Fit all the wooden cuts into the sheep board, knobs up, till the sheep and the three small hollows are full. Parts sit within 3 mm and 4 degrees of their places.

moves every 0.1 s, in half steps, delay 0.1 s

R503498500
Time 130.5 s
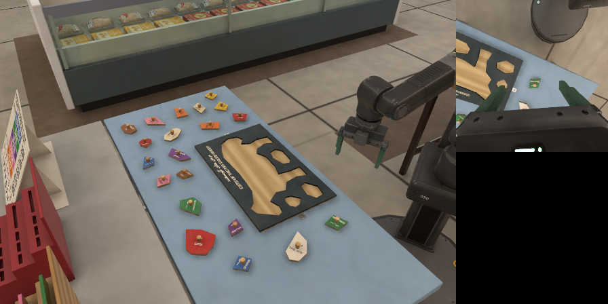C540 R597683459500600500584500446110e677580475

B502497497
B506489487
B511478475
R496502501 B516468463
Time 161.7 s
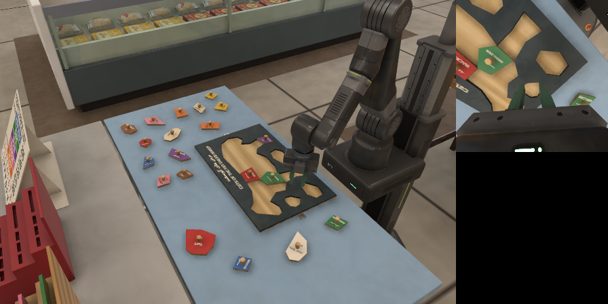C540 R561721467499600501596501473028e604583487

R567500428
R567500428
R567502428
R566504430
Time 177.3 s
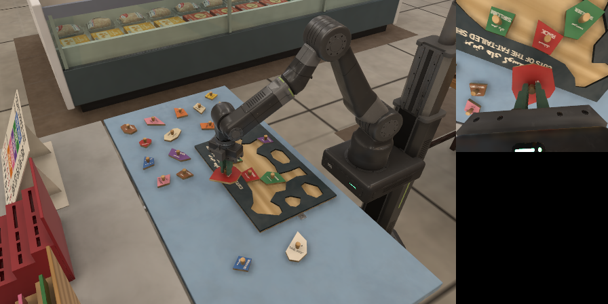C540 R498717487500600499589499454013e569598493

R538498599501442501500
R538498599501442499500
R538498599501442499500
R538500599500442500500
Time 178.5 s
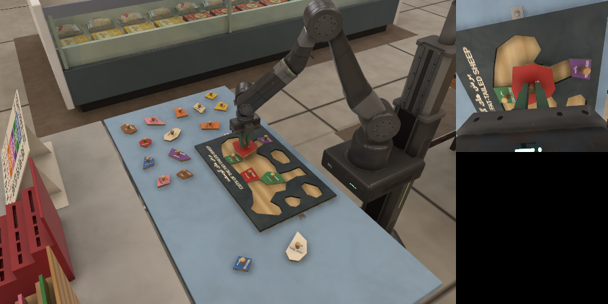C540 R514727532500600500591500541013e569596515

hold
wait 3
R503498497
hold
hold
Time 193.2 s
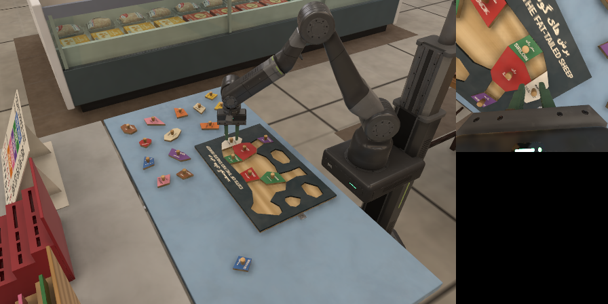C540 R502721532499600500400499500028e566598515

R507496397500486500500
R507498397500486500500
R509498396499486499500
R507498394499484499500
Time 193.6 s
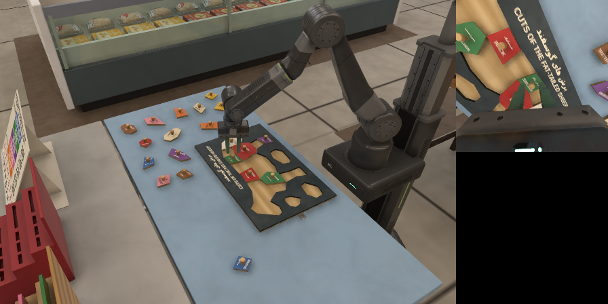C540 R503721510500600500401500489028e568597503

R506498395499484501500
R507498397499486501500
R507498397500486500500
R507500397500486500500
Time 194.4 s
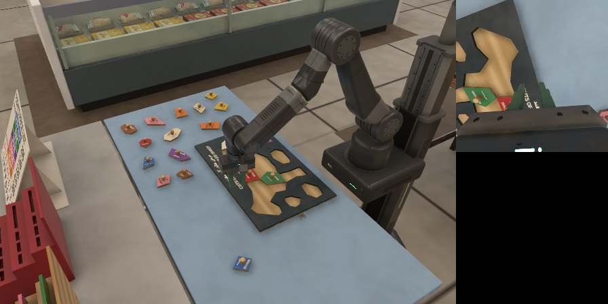C540 R505721464500600500405500468028e572600481

R506498395500484500500
R507500397499486499500
R506500398497486500500
R506498398499486501500
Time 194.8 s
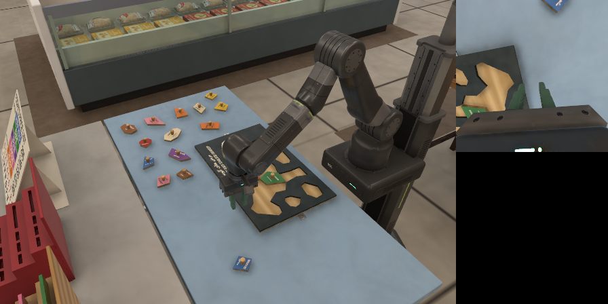C540 R507721441500600500410501457028e573604470

R507498397499486501500
R506500398500486500500
R506500398500486500500
R506500401497486500500
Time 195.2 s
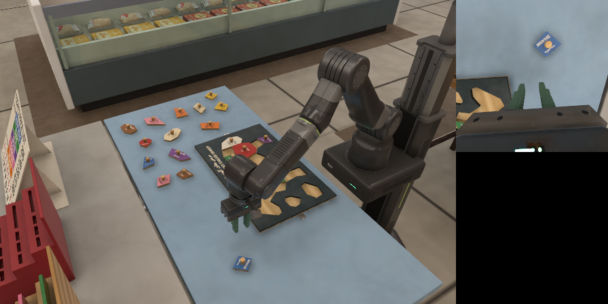C540 R508721419500600501415501448028e574611458

R505506412497488500500
R505514429500490500500
R503520453500492500500
R501522477
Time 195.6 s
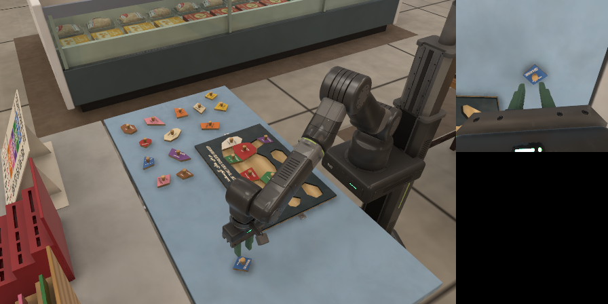C540 R509724403500600501419501441028e573619450

R500512492
hold
R501498501
hold
hold
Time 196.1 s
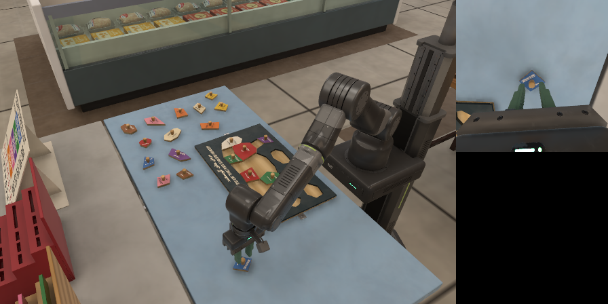C540 R509726401500600500419500441028e573620449

hold
R501498504
R500498506
hold
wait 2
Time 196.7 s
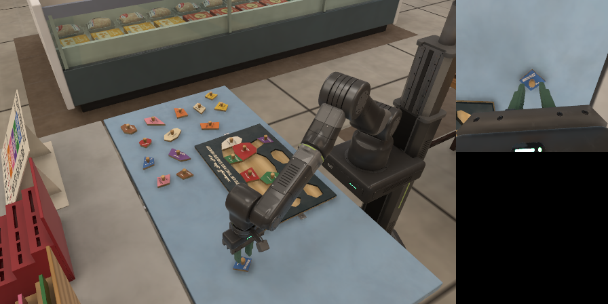C540 R508726402500600500419500441028e573620449

R500516503
R500534503
R501534501
R501522501
R501510501
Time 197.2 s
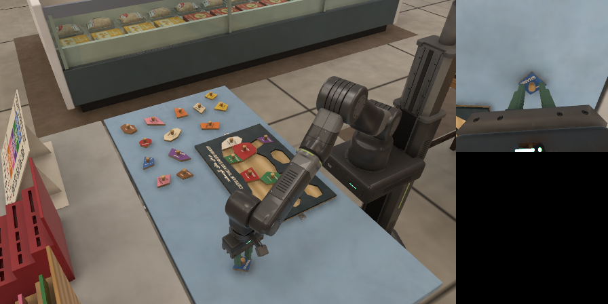C540 R508732402500600500419500441028e571623447

hold
hold
R501498501500500500472
hold
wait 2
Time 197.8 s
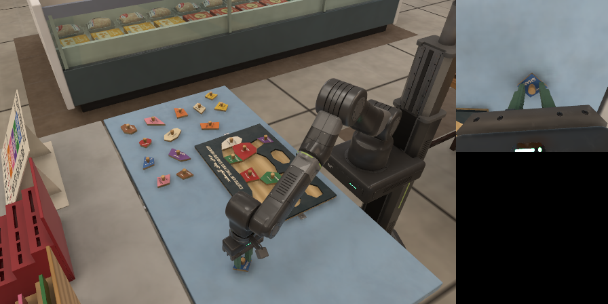C540 R508733402500600500419501441028e571623447

hold
hold
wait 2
R501476504
R501454510499498501500
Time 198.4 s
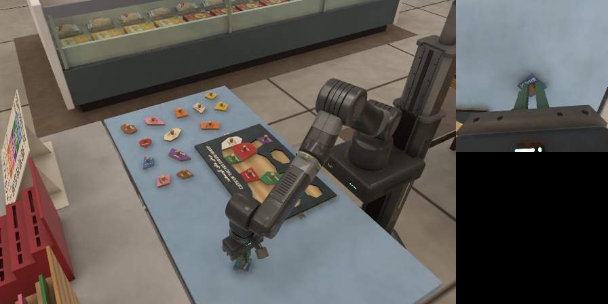C540 R508731402500600501419501441013e572622448

R505438534499492501500
R509438563500488500500
R512452588501484499500
R514470602501480499500
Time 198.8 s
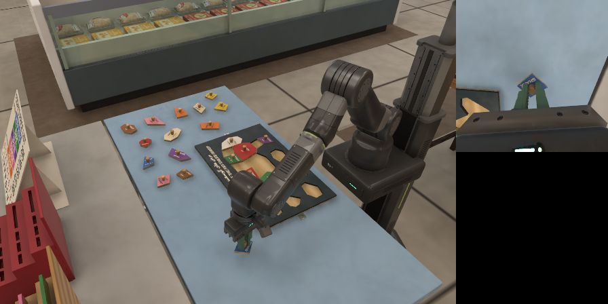C540 R510719414500600500425500434013e575611457

R515482607500478500500
R517488608500478500500
R517494608501478499500
R517496608501478499500
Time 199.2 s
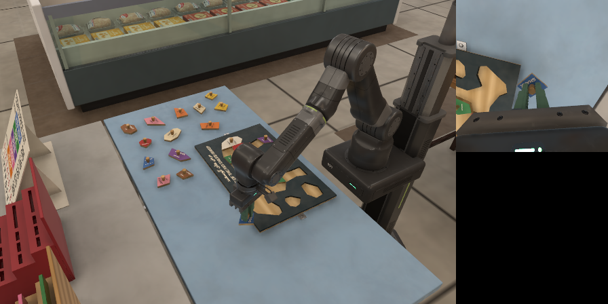C540 R513717437500600500437500422013e578601470

R517498608500480500500
R517498608500480500500
R515498607503478500500
R517498605503478500500
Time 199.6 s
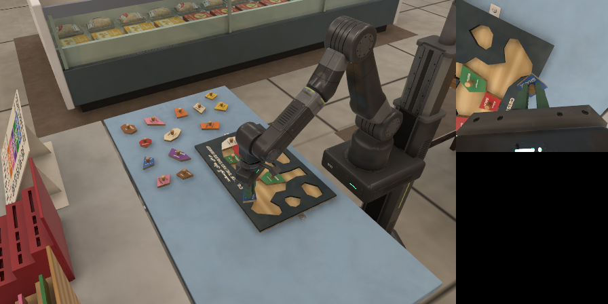C540 R516717460500600500450500413013e580594481

R518498607500478500500
R517498608500478500500
R515498607501480499500
R517498605503480500500
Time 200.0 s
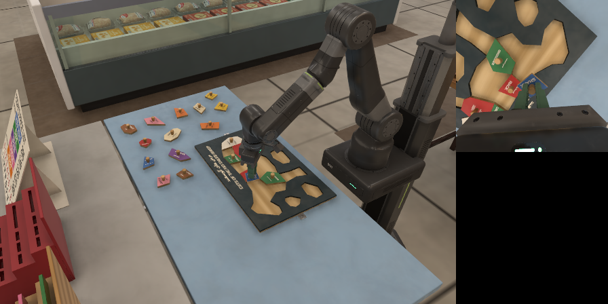C540 R519717484500600500465500406013e582590493

R518500607501478501500
R517498608500478500500
R515498607501478499500
R517500605503478500500
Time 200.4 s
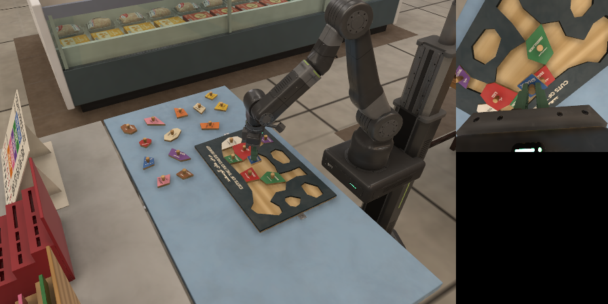C540 R523717507500600500481500402013e583588503

R517500605501480501500
R517500605500480500500
R517504605501478499500
R515514601503480500500
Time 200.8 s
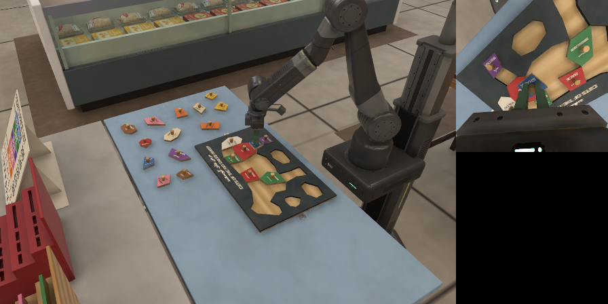C540 R526717530500600500497500400013e582587514

R513530581503484500500
R508540555501488501500
R505542528
R503534509
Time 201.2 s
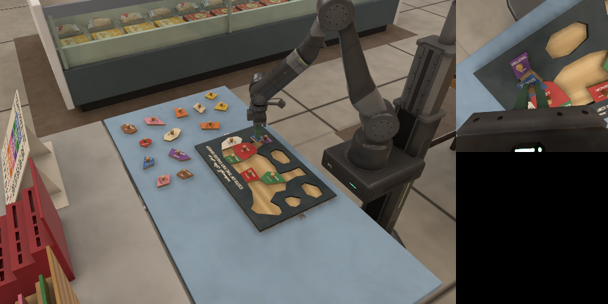C540 R528725544500600500506500400013e576591521

R501520499
hold
R501498499
hold
hold
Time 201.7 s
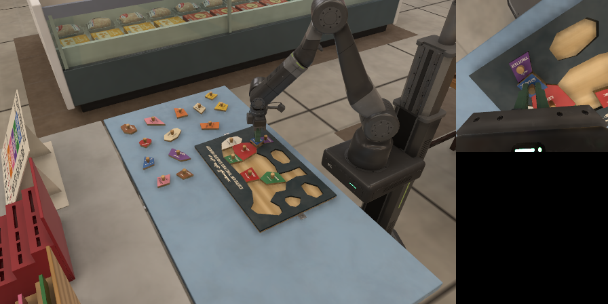C540 R527728544500600500506500400013e574592521

hold
R503500497
hold
R503498497
hold
R501498499
hold
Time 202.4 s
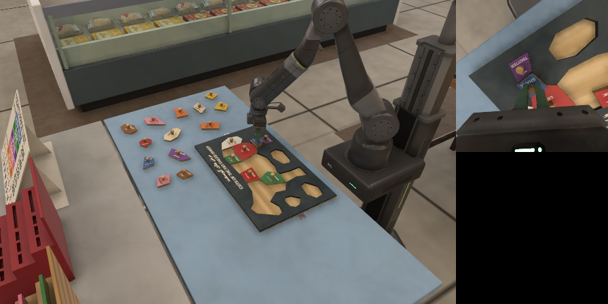C540 R528728543500600500506500400013e574592521

R501502499500498500500
R501504499
R501506499
R501510499
R503512500
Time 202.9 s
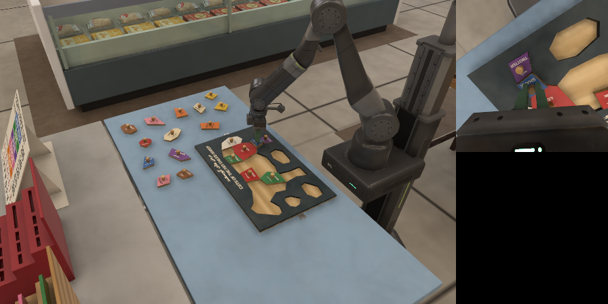C540 R527729543500600500507500400013e573593521

R503512500
R501508499
R501504499
hold
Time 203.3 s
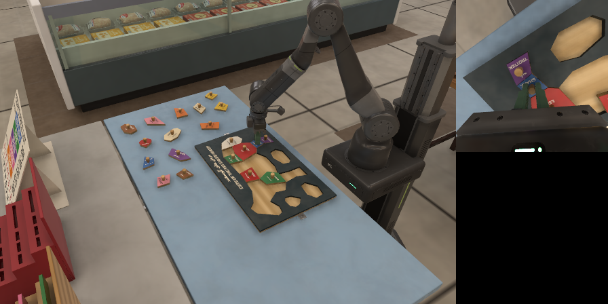C540 R527731543500600500507500400013e571594521

hold
R503500500500500500515
hold
hold
R501500499
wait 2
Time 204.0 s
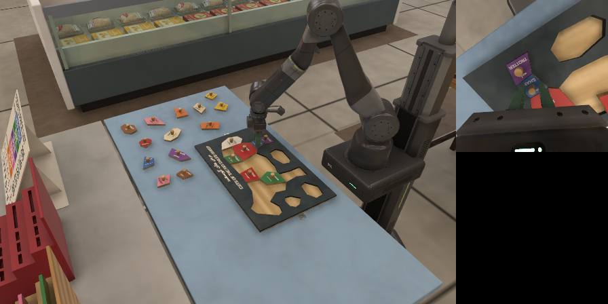C540 R527732543500600500507500400028e571594521

hold
hold
R501476499
R503454492
R507448461
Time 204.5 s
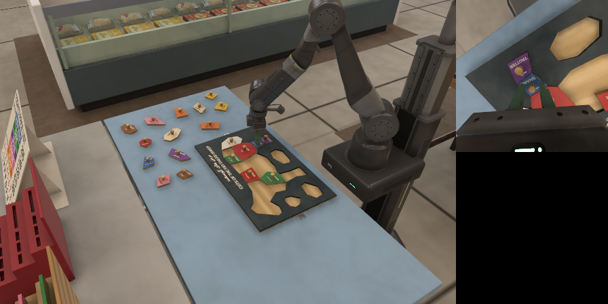C540 R527727543499600500507500400028e575592520

R511458427500498500500
R511474404501496499500
R510488394500496500500
R512496393499496499500
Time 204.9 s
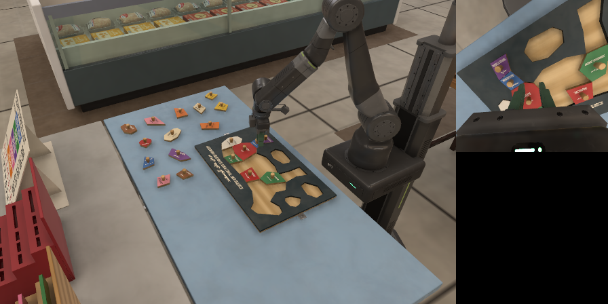C540 R530721524500600501509501400028e582587510

R512498393
R513500391499496501500
R512500390499496501500
R510498391
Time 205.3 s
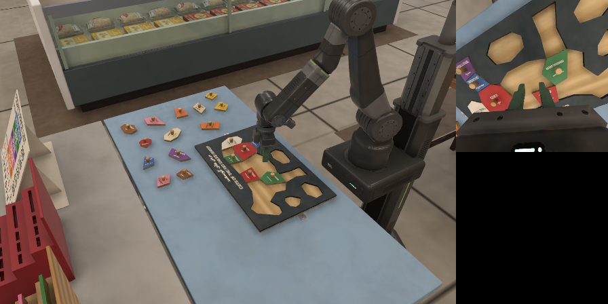C540 R532721500500600501512501401028e586587499

R510498391499496499500
R513500391
R513500391499496501500
R510500391499496501500
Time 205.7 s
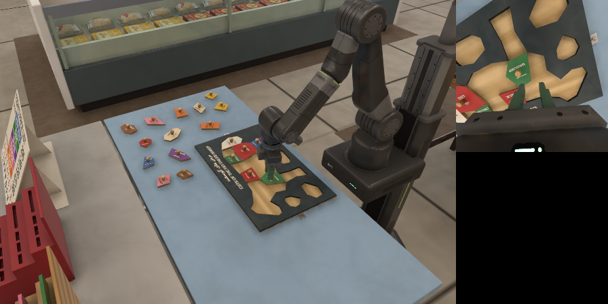C540 R534721479500600501514501401028e588587491

R510500391497496500500
R510500391497496500500
R512500393
R512498393499496499500
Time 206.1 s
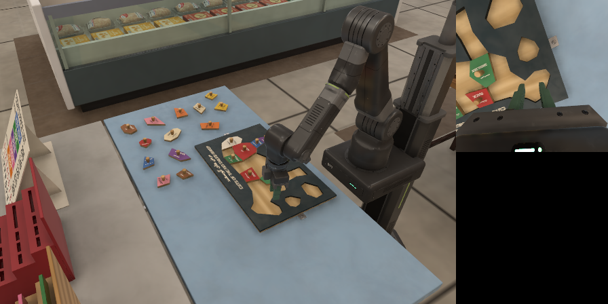C540 R537721453500600501517501401028e590590477

R512500393499496499500
R512500393
R512500393499496501500
R512498393
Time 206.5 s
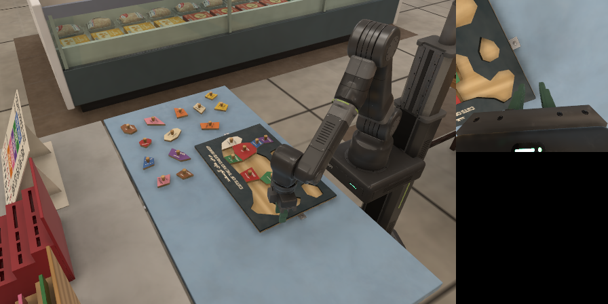C540 R539721429500600501520501402028e592595466

R512498393499496499500
R510498394499496499500
R512500396
R513498394499496501500
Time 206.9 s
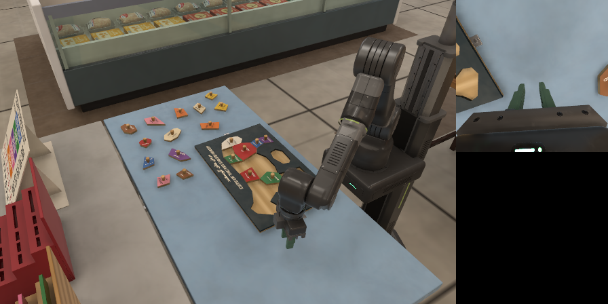C540 R542721405500600501522501402028e593602454

R513498394
R510498394497496500500
R510500394499496499500
R512500396499496499500
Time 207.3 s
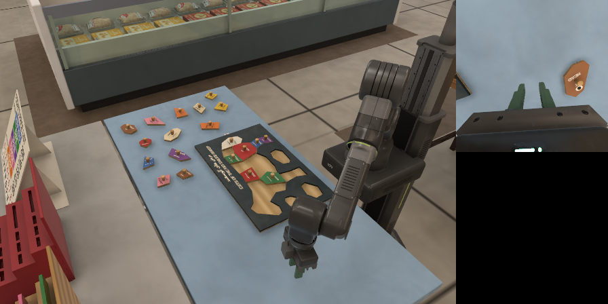C540 R544721382500600501525501403028e594612442

R511500398
R510506408499498501500
R508514424499496501500
R506520451
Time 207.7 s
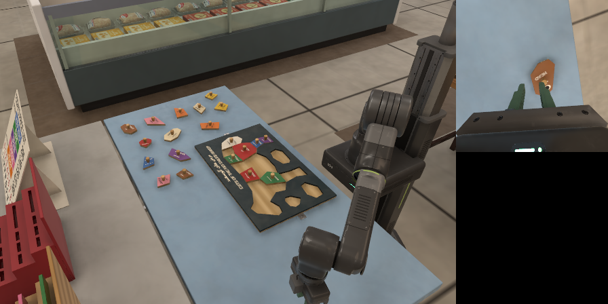C540 R547723361500600501527501404028e595625430

R504520475
R502512490
hold
R500498503
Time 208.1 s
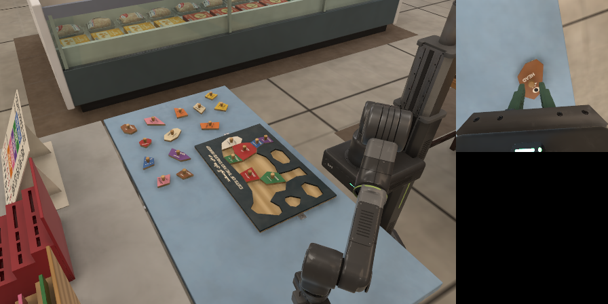C540 R547726357500600500528500404028e595630428

hold
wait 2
R501498504
R500496506
R500496506
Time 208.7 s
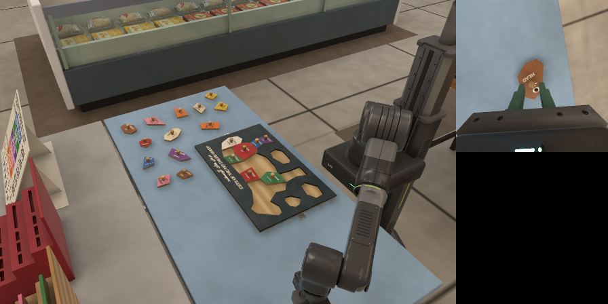C540 R547726358500600500528500404028e595629428

hold
hold
hold
R501516501
R501532501
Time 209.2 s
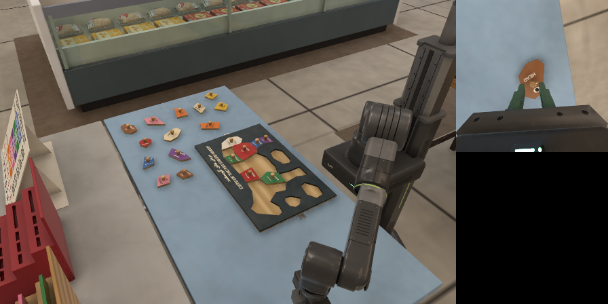C540 R547727358500600500528500404028e595630428

R500534500
R501522501
R501510501
hold
